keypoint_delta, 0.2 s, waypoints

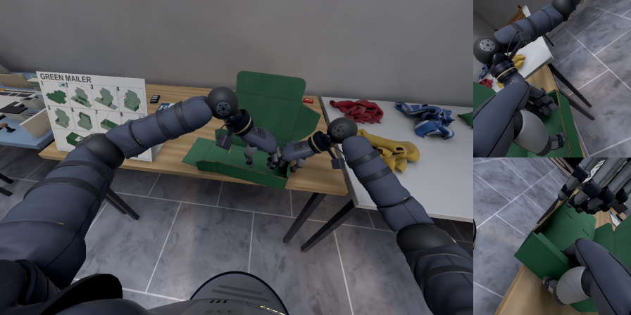R 184 499 374, -1 100 2, -99 -1 16, 2, tips 19 41 122, 19 59 125, 4 58 124, -12 56 120, -27 55 109. L 73 404 325, 2 100 0, -99 2 11, 38, tips 15 -20 124, 21 -73 126, 4 -73 125, -13 -74 122, -28 -76 109. Base. Head 8 49. Camera 1301, 0 75 66, 100 0 0

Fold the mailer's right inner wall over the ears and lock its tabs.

R498517500499499496508500495t501528485i501478491m501492497r500499500l500500500 L506502496509501495501499512t500500500i500500500m500500500r499501499l500500500 B500500500 E499500
